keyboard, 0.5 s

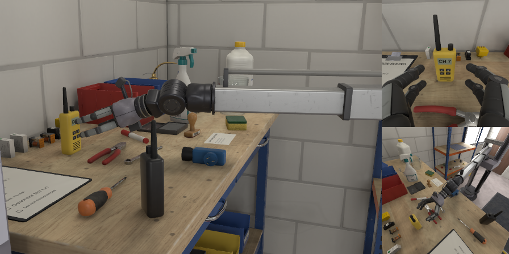R -266 268 1100, -91 34 25, 26 0 96, 81, tips 18 -48 146, 18 49 146, -18 50 146, -18 -49 146. Camera 1256, 0 24 97, 100 -1 0

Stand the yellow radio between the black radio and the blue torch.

> a51 f2 w15 x13 thumb 1 1 0 index 0 -7 0 middle 0 -6 0 ring 0 6 0
